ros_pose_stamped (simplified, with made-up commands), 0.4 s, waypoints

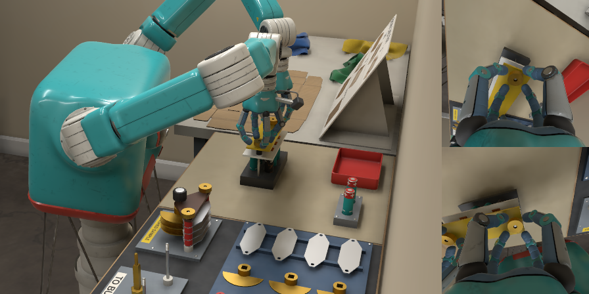R 389 -41 920, 0 0 -100, -95 -32 1, 35, tips 0 -24 123, 25 0 123, 0 24 123, -24 0 123. L 418 92 919, 0 0 -100, 54 84 0, 37, tips 0 25 123, 25 0 123, 0 -25 123, -25 0 123. Base. Camera 401 -1384 1536, -7 90 -43, 100 8 1
right_pose: {position: {x: 0.3891, y: -0.0411, z: 0.9196}, orientation: {x: 0.812, y: -0.583, z: -0.001, w: 0.003}}
right_gripper: {position: 0.0350}
right_thumb: {thumb_x: 0.0000, thumb_y: -0.0241, thumb_z: 0.1225}
right_index: {index_x: 0.0245, index_y: 0.0000, index_z: 0.1228}
right_middle: {middle_x: 0.0000, middle_y: 0.0243, middle_z: 0.1227}
right_ring: {ring_x: -0.0239, ring_y: 0.0000, ring_z: 0.1228}
left_pose: {position: {x: 0.4181, y: 0.0917, z: 0.9191}, orientation: {x: -0.282, y: -0.959, z: 0.001, w: 0.000}}
left_gripper: {position: 0.0366}
left_thumb: {thumb_x: 0.0000, thumb_y: 0.0251, thumb_z: 0.1229}
left_index: {index_x: 0.0251, index_y: 0.0000, index_z: 0.1227}
left_middle: {middle_x: 0.0000, middle_y: -0.0249, middle_z: 0.1228}
left_ring: {ring_x: -0.0247, ring_y: 0.0000, ring_z: 0.1226}
base: {forward: 0.0000, left: 0.0000, turn_left: 0.000}

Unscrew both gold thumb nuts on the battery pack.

right_pose: {position: {x: 0.3887, y: -0.0406, z: 0.9195}, orientation: {x: 0.449, y: -0.893, z: 0.002, w: 0.004}}
right_gripper: {position: 0.0367}
right_thumb: {thumb_x: 0.0000, thumb_y: -0.0253, thumb_z: 0.1227}
right_index: {index_x: 0.0250, index_y: 0.0000, index_z: 0.1228}
right_middle: {middle_x: 0.0000, middle_y: 0.0249, middle_z: 0.1226}
right_ring: {ring_x: -0.0246, ring_y: 0.0000, ring_z: 0.1226}
left_pose: {position: {x: 0.4185, y: 0.0921, z: 0.9188}, orientation: {x: -0.694, y: -0.720, z: 0.000, w: 0.001}}
left_gripper: {position: 0.0372}
left_thumb: {thumb_x: 0.0000, thumb_y: 0.0256, thumb_z: 0.1227}
left_index: {index_x: 0.0258, index_y: 0.0000, index_z: 0.1227}
left_middle: {middle_x: 0.0000, middle_y: -0.0257, middle_z: 0.1226}
left_ring: {ring_x: -0.0252, ring_y: 0.0000, ring_z: 0.1234}
base: {forward: -0.0001, left: 0.0000, turn_left: 0.000}
